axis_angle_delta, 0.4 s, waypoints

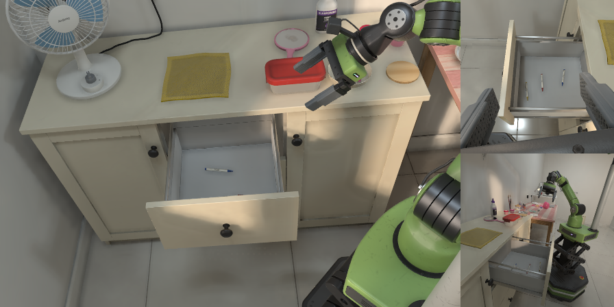R 383 -26 471, 55 53 -65, 78 -61 16, 94. Camera -32 565 1139, 48 -40 -78, -72 -69 -9

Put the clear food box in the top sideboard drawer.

position: 5.1 -12.3 -6.3; rotation: 0.44 0.63 -0.64 5.7
